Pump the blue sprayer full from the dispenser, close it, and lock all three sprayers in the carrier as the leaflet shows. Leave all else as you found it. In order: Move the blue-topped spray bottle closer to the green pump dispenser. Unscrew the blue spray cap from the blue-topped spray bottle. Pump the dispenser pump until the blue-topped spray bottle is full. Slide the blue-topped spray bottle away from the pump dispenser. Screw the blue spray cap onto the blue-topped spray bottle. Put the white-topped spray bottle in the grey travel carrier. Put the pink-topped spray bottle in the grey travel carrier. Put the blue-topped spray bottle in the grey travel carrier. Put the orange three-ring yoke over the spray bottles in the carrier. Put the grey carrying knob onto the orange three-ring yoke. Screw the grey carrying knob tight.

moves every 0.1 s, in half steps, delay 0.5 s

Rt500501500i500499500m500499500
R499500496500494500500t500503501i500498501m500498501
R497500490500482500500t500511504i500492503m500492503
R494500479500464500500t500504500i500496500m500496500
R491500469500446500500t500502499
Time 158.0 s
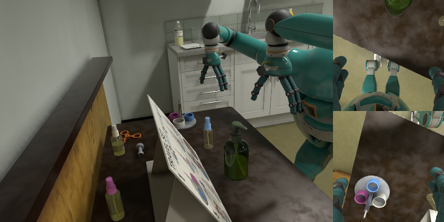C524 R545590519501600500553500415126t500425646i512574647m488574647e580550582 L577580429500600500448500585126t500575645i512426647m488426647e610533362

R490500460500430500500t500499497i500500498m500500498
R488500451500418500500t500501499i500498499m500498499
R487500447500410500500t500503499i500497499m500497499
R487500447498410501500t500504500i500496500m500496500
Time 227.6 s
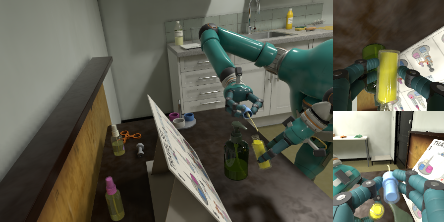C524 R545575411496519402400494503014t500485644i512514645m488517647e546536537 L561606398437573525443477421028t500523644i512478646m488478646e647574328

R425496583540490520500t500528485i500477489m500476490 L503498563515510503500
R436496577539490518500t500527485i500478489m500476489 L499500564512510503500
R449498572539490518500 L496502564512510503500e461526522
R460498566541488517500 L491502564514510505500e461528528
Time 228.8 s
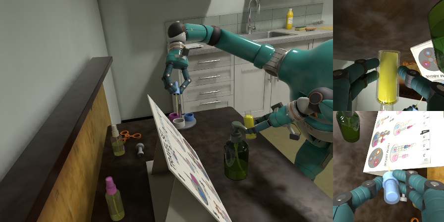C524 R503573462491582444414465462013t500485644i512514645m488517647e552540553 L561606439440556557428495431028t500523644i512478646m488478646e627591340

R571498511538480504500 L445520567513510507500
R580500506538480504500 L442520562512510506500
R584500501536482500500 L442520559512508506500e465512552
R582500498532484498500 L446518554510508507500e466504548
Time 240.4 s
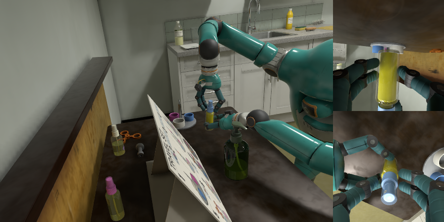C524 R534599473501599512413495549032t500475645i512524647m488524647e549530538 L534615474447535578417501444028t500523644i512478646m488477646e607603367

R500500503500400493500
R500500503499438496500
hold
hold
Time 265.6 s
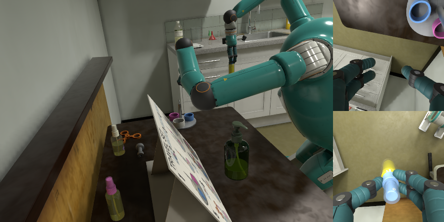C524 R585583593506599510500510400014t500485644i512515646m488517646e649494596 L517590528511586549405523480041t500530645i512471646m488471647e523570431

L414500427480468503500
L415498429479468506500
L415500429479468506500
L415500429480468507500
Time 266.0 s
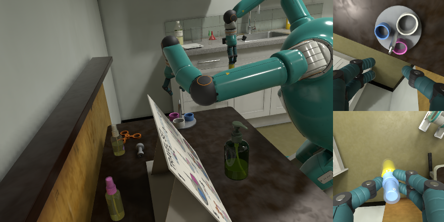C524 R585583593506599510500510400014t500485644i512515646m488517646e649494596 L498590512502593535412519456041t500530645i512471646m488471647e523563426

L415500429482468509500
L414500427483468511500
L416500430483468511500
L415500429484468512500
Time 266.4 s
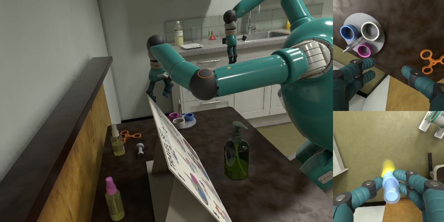C524 R586583593506599510500510400014t500485644i512515646m488517646e649494596 L480590496493598521425509435041t500530645i512471646m488471647e522558425

L418500432484470512500
L424502437486472511500
L437502450489478511500
L454500462492484509500
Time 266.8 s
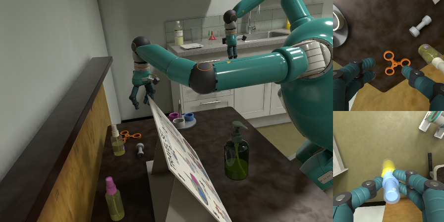C524 R585583593506599510500510400014t500485644i512515646m488517646e649494596 L461591480484599505442495418041t500530645i512471646m488471647e522554427

L470500478495490506500
L486500491
L494500499500498503500
hold
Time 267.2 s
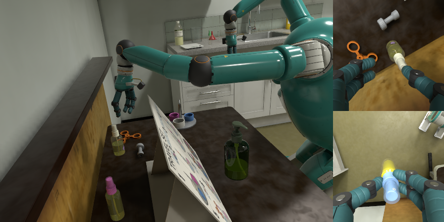C524 R585583593506599510500510400014t500485644i512515646m488517646e649494596 L445591466478597492461483409041t500530645i512471646m488471647e521550434

hold
L496506498
L490514497t500497500i500502500m500503500
L489526499t500498500
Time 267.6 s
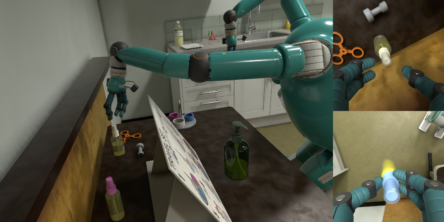C524 R585583593506599510500510400014t500485644i512515646m488517646e649494596 L441591463475596488466480408041t500530645i512471646m488471647e521549437

L490536500t500497500
L493544500i500502500
L497546500t500497500i500502500m500503500
L499546498t500499500m500501500
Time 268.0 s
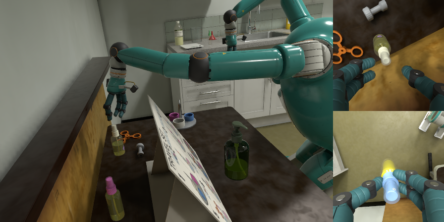C524 R586583593506599510500510400014t500485644i512515646m488517646e649494596 L440592463475596488466480408041t500529645i512472646m488472647e521549438

L500542500t500496499i500502500m500504499
L500532500t500501500i500501500m500499500
L500520500m500499500
L500508500t500502501
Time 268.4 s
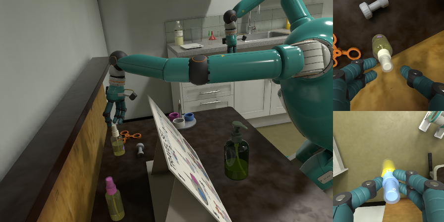C524 R585583593506599510500510400014t500485644i512515646m488517646e649494596 L438601463475596488466480408035t500526645i512474646m488474647e521553439

hold
L500500500
Lt500496500i500503500m500504500
Lt500488500i500511500m500512500
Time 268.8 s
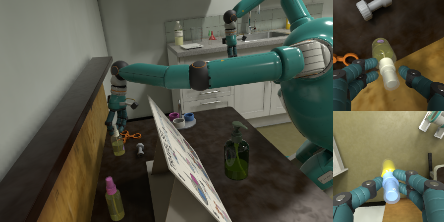C524 R585583593506599510500510400014t500485644i512515646m488517646e649494596 L438608463475596488466480408033t500525645i512475646m488476646e521557439

hold
Lt500497499i500502500m500502500
Lt500494497i500504498m500503498
Lt500488495i500507497m500507497
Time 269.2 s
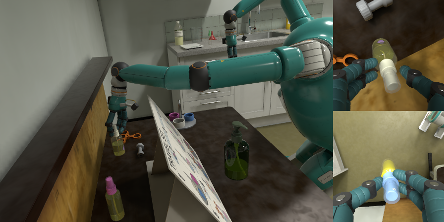C524 R585583593506599510500510400014t500485644i512515646m488517646e649494596 L438608463475596488466480408033t500526646i512476646m488475646e521557439

Lt500487495i500510497m500509497
L500500500m500509497
Lt500493498i500507498m500506498
hold
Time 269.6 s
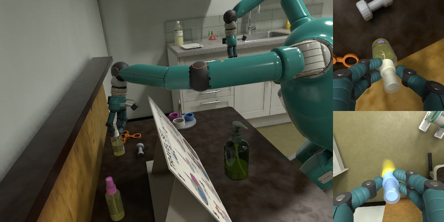C524 R586583593506599510500510400014t500485644i512515646m488517646e649494596 L438608463475596488466480408020t500519645i512481646m488482647e521557439

hold
L503490500
L505478504
L509458506
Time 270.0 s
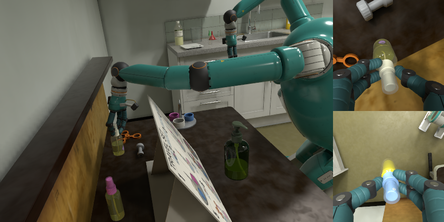C524 R586583593506599510500510400014t500485644i512515646m488517646e649494596 L438608463475596488466480408017t500517645i512482646m488483646e521557439

L517442509500502500500
L529432515499510498500t500491497i500507498m500507498
L542434526499518496500t500490496i500508497m500508497
L556442537501530494500t500489495i500509497m500509497
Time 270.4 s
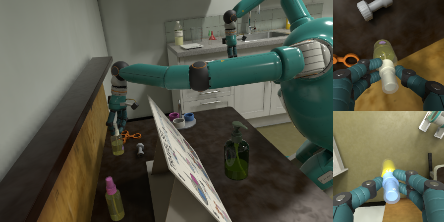C524 R585583593506599510500510400014t500485644i512515646m488517646e649494596 L439606463475596488466480408017t500517645i512482646m488483646e521556438

L569452548501542494500
L580462555501554492500t500489496i500510497m500510497
L587468562501562492500
L589472563501564494500
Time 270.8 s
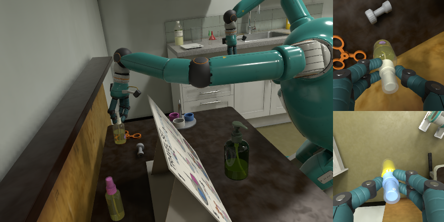C524 R585583593506599510500510400014t500485644i512515646m488517646e649494596 L445593466475596490460480411017t500517645i512482646m488483646e521551433

L591472563502564496500
L591470563502564496500
L590470565503564498500
L590470565504564499500
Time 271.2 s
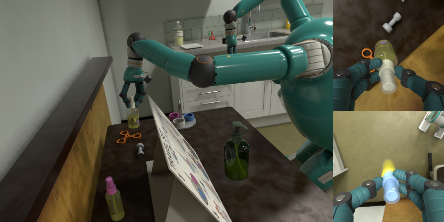C524 R585583593506599510500510400014t500485644i512515646m488517646e649494596 L461584478477597499429482432016t500516645i512483646m488483646e522550425

L589472563504562502500e499490508
L579474558504556502500e499482511
L566478547504548502500e499484511
L548486534504536502500
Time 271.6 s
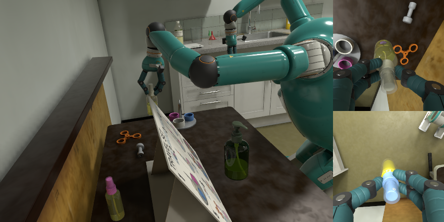C524 R585583593506599510500510400014t500485644i512515646m488517646e649494596 L481578492480597510405483472016t500517645i512483646m488483646e523549423

L531490521502522503500
L514494512501510502500
hold
hold
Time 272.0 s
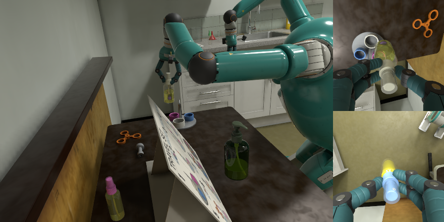C524 R586583593506599510500510400014t500485644i512515646m488517646e649494596 L498572504484597520403481512016t500517645i512483646m488483646e522546425

hold
hold
L500516500496500495500
L498536501494500492500
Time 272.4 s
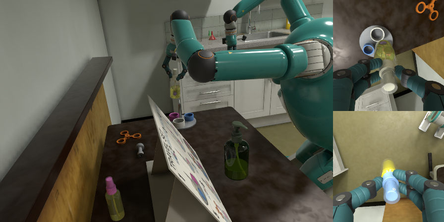C524 R585583593506599510500510400014t500485644i512515646m488517646e649494596 L502571507485596523405479522016t500517645i512483646m488483646e522546426

L497562502493498490500
L497582502493498490500
L500588500495500494500
L500582500
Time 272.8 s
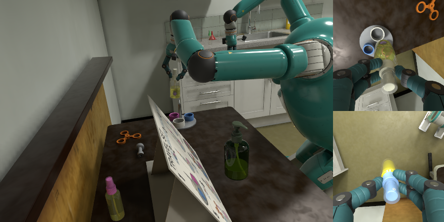C524 R586583593506599510500510400014t500485644i512515646m488517646e649494596 L502572507486596522404481522016t500517645i512483646m488483646e522546426

L500562500
L500542500
L502520499
hold
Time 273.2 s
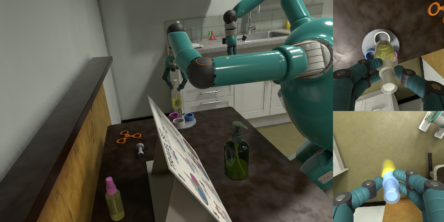C524 R585583593506599510500510400014t500485644i512515646m488517646e649494596 L502588508492598517403488522016t500517645i512483646m488483646e522553427

hold
Rt500526486i500478490m500473486
hold
L499502498
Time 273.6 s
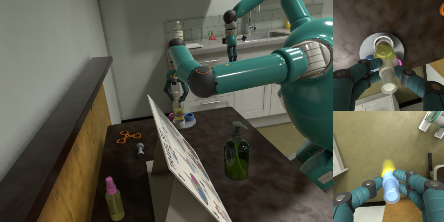C524 R585583593506599510500510400014t500485644i512515646m488517646e649494596 L502598508492598517403488523016t500517645i512483646m488483646e522558426

L497504500
L497508500i500511496
L500510500499500498500
L500512500
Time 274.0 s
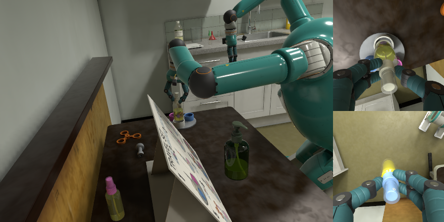C524 R585583593506599510500510400014t500485644i512515646m488516646e649494596 L502598508492598517403488523016t500517645i512483646m488483646e522558426

L500510500
L500510500
L500510500
L500512500
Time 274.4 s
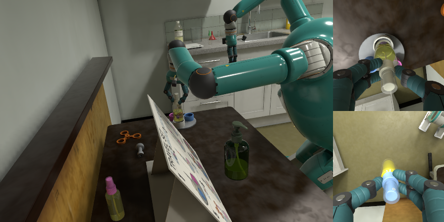C524 R585583593506599510500510400014t500485644i512515646m488516645e649494596 L502600507492598517403489523016t500517645i512483646m488483646e522559426

L500512500
L500512500
L502510499
L502510499
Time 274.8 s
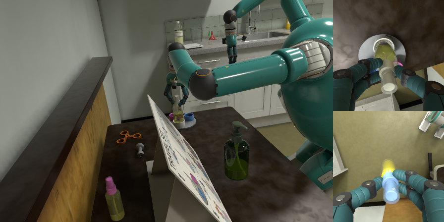C524 R585583593506599510500510400014t500485644i512515646m488516645e649494596 L501602507493598517403489523016t500517645i512483646m488483646e522560426

L500510500
L500510500
L500506500
hold
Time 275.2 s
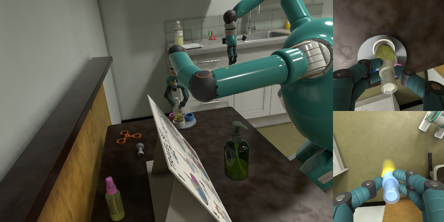C524 R585583593506599510500510400014t500485644i512515646m488516645e649494596 L502605507493598517403489523016t500517645i512483646m488483646e523561425

hold
L500504500t500494498i500506498m500505498
Lt500499500i500501500m500501500
Lt500501500i500499500m500499500
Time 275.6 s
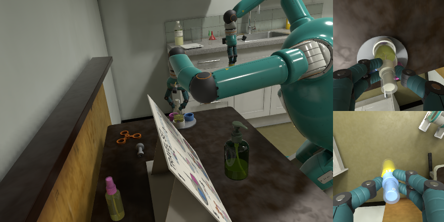C524 R585583593506599510500510400014t500485644i512515646m488516645e649494596 L502606507493598517403489523016t500517645i512483646m488483646e523562425

Lt500502500i500497500m500497500
Lt500504500i500496500m500496500
Lt500508500i500492500m500492500
Lt500508500i500492500
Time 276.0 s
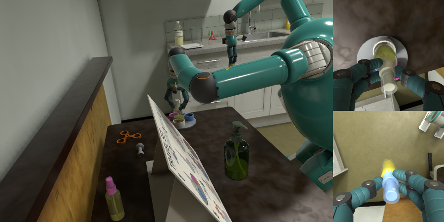C524 R586583593506599510500510400014t500485644i512515646m488516645e649494596 L502606507493598517403489522017t500517645i512483646m488483646e523562425

Li500495500
hold
hold
hold
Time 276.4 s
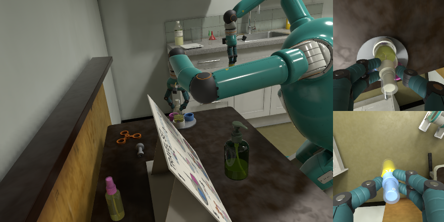C524 R585583593506599510500510400014t500485644i512515646m488516645e649494596 L502607507493598517403489523026t500522645i512479646m488479646e523562425

L500498500
L500492500
L500478500
L498462501
